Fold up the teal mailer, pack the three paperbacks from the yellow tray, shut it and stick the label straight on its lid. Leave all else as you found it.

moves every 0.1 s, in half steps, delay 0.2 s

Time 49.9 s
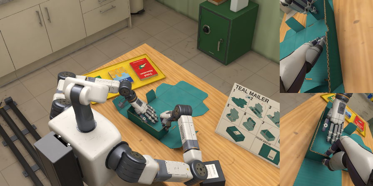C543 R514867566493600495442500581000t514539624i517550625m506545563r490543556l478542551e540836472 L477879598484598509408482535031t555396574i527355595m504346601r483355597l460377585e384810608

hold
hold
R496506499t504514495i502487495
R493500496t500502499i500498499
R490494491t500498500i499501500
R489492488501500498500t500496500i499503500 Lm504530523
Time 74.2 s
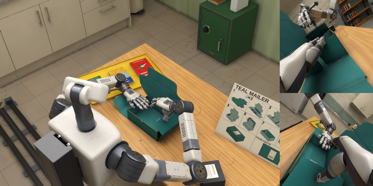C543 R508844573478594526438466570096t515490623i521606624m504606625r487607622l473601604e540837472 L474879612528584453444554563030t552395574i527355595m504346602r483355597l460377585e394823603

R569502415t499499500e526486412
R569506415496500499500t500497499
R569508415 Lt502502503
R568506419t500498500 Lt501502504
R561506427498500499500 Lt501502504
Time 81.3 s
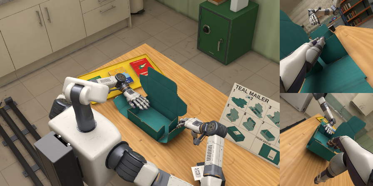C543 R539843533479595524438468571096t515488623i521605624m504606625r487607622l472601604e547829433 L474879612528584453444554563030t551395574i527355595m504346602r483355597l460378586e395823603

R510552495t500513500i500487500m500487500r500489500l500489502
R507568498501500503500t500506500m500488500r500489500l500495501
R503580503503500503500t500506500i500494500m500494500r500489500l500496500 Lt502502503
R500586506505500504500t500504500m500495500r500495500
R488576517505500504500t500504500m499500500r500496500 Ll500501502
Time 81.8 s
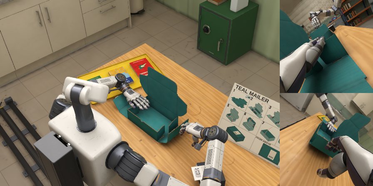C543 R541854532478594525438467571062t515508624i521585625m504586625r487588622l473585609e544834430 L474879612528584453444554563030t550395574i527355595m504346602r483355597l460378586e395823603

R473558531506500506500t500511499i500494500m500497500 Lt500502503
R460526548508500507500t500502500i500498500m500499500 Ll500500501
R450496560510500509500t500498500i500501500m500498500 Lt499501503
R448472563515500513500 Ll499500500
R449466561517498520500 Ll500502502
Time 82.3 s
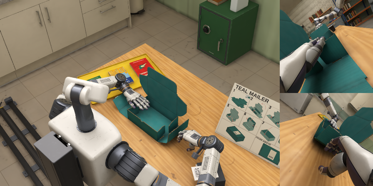C543 R536867537474592529439461569049t515517624i521579625m504583625r487583622l473584609e539841433 L474879612528584453444554563030t551395574i527355595m504346602r483355597l460377585e394823603

R449470561519496525500 Ll499502502
R448478565516492528500 Lt500502503
R447486569505490525500e486516571
R447490569494488519500e498502579 Ll500502502
R455496561481486508500
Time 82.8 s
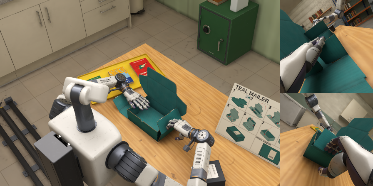C543 R520859554456580541447440560054t515512624i521582625m504581625r487582622l473584609e533848449 L474879612528584453444554563029t551395574i527355595m504346602r483355597l460377585e394823603

R463502549471488499500m500502501
R476508536465490491500
R483512526468492490500
R493508517479496493500 Ll499500501
hold
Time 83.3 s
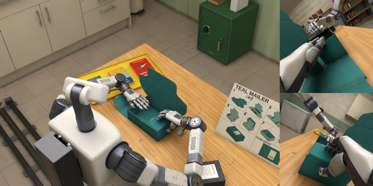C543 R510859566450585519442452566055t515512624i521582625m504582625r487582622l473584609e537843466 L474879612528584453444554563029t551395574i527355595m504346602r483355597l460378586e394823603

hold
Ll499501501
R503504503498500499500 Ll500502502
hold
Rm500499500 Ll499501501
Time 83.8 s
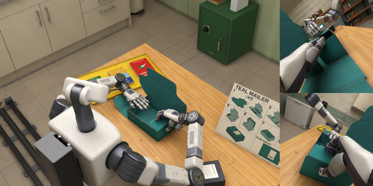C543 R510859567452587513440457568055t515512624i521582625m504583626r487583622l473584609e537842468 L474879612528584453445554563030t551395575i527355595m504346602r483355597l460376584e394823603

Ll499501502
R501504503t500506500i500494500m500494500r500494500l500495500
R501512503492498498500t500512500i500488500m500488499r500488500l500489500 Ll500501501
R501522503485498495500t500508500i500488500m500495500r500495500 Ll500502502
R501526503485498495500t500497500i500489500m500503500r500503500l500490500 Lt500501502
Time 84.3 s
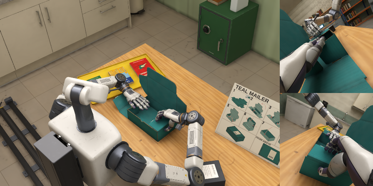C543 R510860567452587513440457568054t515513624i521581625m504582626r487582622l473583610e537842468 L474878612528584453445554563030t551395575i527355595m504346602r483355597l460376584e394823603

R502526501490498497500t500505499i500501500m500500499r500498499l500499500
R504524499495500496500i500503500r500498500 Ll499501500
R507522498495500496500t501508499i500501499m500494499r500499500l500500499
R507522498495500496500t500505500i500498500m500496500r500499500 Ll499500499
R507520498495500496500t500504500m500496500l500498500 Lt500501501l499500499
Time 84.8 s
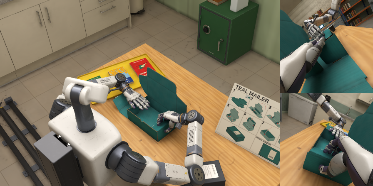C543 R510865565456590504438466571038t515521624i521572625m504576625r487577622l473573610e538840470 L474878612529584454445554564030t551395575i527355595m504346602r483355597l460378587e394823603

R507518498495500496500t500503500i500498500m500497500l500498500 Ll499500498
R508518496t500503500i500497500m500497501r500499500l500497500 Ll499500497
R508516496t500504499i500496499m500497500r500499500l500497500 Ll499499497
R508516496498500499500t500505499i500495499m500496500r500499500l500499500 Lt500501502l499499496
Rt500506499i500495499m500496499r500499500 Ll499498496
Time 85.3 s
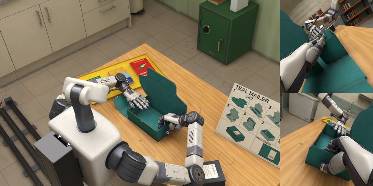C543 R512868564458591501437470571029t516526624i521570625m504572625r487576622l473570609e538841469 L474879612528584454445554563029t550394573i527355595m504346602r483355597l460378585e394823603

Rt500505499i500494499r500498500 Lt499502504l499497495
Rt500505499i499493499m500496499 Ll500500501
R501502503500500500500t500506499i499492499m500495499r500498500 L501502503500500500500t500503505
Rt500506498m500495499r500498500l500499500 Ll501503504
Rt501508498i500491498m500494499r500498500 Lt499502504l501502503
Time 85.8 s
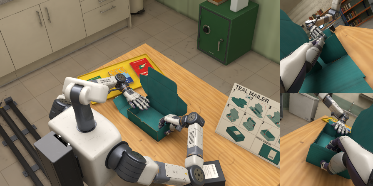C543 R512869564458591501437470571022t516532622i521568625m504570625r488574622l473569609e538841469 L474879612527584452444554563029t550394572i527355595m504346602r483355597l459374579e395824603

Rt501510497i500491498r500498500
Rt501512497i500491498r500498499 Ll500500501
Rt501513496i499490498m500494499r500497499l500499500 Lt499501502l500498499
R504506499t501514495i499489497 L501514498l500499500
R508508496498502499500t501515495i499488497m500493498 L499524497501500503500l500501502
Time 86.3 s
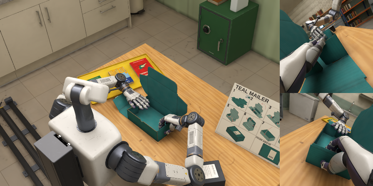C543 R512869564458591501437470571019t516533623i521566625m504568625r488570621l473569609e538841469 L474878612527583452444554563030t551396575i527355595m504346602r483355597l460377584e394823603

R508510496i500488497m500493498 L497526497
R507508498t501510497i500489497 L497526497t499501502l500503504
R506508500498500499500t500506498i500490497m501494498
Rt500503499i500492498m501495498 L497526497500500506500t500501502
Rt500501500i500493498r500500501 Ll501504504
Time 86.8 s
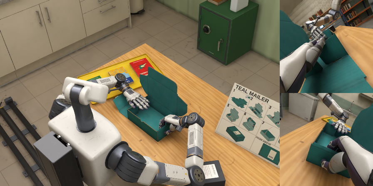C543 R512869563458591501437470572016t516535622i521566625m504567626r488569621l473568609e538841469 L474879612528583453445554563030t550395574i527355595m504346602r483355597l460375583e395824603

Rt500501500
Rt499505502i500493500m500492500r499493501l500510500
Rt501515499i500490499m500489498r500486495l503508500
Rm500489497r500486495l502514499
Rm500489496r500486495l500514498
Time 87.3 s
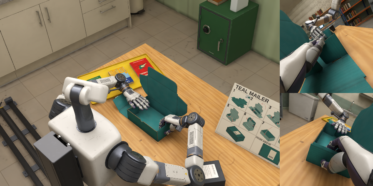C543 R512869564458591501437470572018t516534623i522567626m504567626r487568622l473570609e538841469 L474879612528584453444554563029t551394573i527355595m504346602r483355597l461378585e394824603

Rr500486495l498513498
Rt501514496l498513497 Lt500502504l499501502
Rr502486494l497513496
Rl498513495
Rl497512494 Lt498502504l500502502
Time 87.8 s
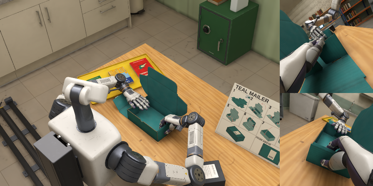C543 R513869563458591501437471571014t516536625i522565626m504565626r485565621l470592607e538840469 L474879612528584453444554563029t551394574i527355595m504346602r483355597l460377584e394824603

Rt501515495r502487495l497512493 Lt499502503l500501501
Rl497511493 Ll500502502
Lt501503504l500503503
Lt500502504
Rt500509498i499498499m500498499r502492498l500504497
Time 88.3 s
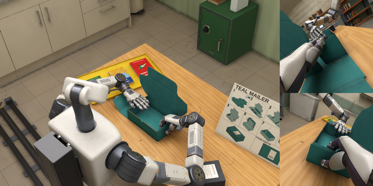C543 R513869563458591500436471571014t516536625i522565626m504565626r485565621l466610598e538840469 L474879612528584453444554563029t550394574i527355595m504346602r483355597l460376584e394824603

Rt501518493i499485495m501486493r503486494l498507493 Ll501502502
Rl498505495 Lt500503504l501501502
Rt501517494i499486496m501485494r503486494l498504496 Lt499502504
Rm500487495l498504496 Lt498502504
Rt501518494m500488495r502488495 Lt497501504l500502502
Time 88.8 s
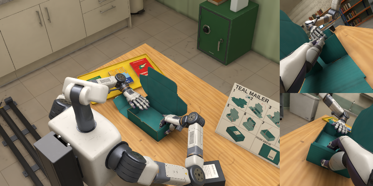C543 R513869563459591500436471571012t516536625i522563626m504563625r486563621l464618592e538840469 L474879612528584453444554563029t551395574i527355595m504346602r483355597l461377585e394824603

Rl498503496 Lt498502504
Rl499503496
Lt500503504l499501502
Lt501503504
hold
Lt500502503l500502502
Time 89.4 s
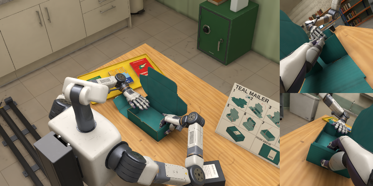C543 R513869563459591500436471571012t516536625i521563626m504563626r486563621l462622587e538840469 L474879612528584453444554563030t550395575i527355595m504346602r483355597l460376584e394824603

hold
Ll500503503
Rl499502497
R504510499500500506500t501511497i500493498m500493497r501493497l499501498 L497528497t500501502l500502501
R506516500499498516500
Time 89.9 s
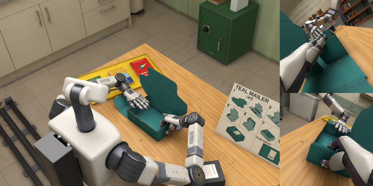C543 R513869563459591500436471571012t516536625i521563626m504563626r486563621l462623586e538840469 L474878612529584454445554564030t550395575i527355595m504346602r483355597l460378586e394823603

R507524498502498520500 Ll500501500
R505530497510500520500i499492498m501492497l500501498 Ll499501499
R503536497510502514500t500510497i499491498 Ll499501499
R503538499t500506498i500495498m500495498r501495499l500501498 Lt500501501l499500498
R499540502499500502500 Ll500499497
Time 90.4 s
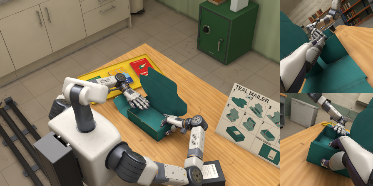C543 R513870563447585504440459568011t517538624i521565626m504563626r486563620l463621588e536842470 L474878612529584454445554564030t550395575i527355595m504346602r483355597l460378587e394823603

R499544502 Ll500498496
R499542502l499501498 Ll500498495
R498546499 Ll500499496
R498546499t498503499i500496499r500497499 Lt501501502l499498495
Rl498501499 Lt501501502l499498495
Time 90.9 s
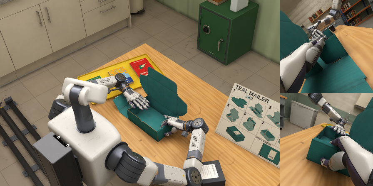C543 R513872563447584507439457567010t520539623i522565625m503563625r487562621l463620589e534844470 L474878612528584454444554564029t549395574i527355595m504346602r483355597l460375583e395824603

Rm500496498 Ll500499496
Rl497501499 Ll500500499
Rm500496499l498501499 Lt501503504l501501501
Rt496500500i499498500r501497500l500501499 Lt501503505l501501502
Ri499499500m501495497r500498500 Ll501502503
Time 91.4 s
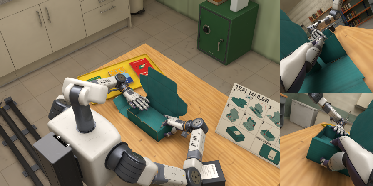C543 R513873563448585507439457566009t520538623i523566625m503560624r487561620l461622587e534844470 L473879611527584452443554563028t549393572i527355595m504346602r483355597l459374578e395824603

Ri499499500 Ll500502504
Rm501496498r500499500l500499501 Lt500503506l500502504
Rl499498502 Lt500504506
Rt497502500 Ll500502503
Rt497501500i500499500r500499500l498498502 Ll501502503
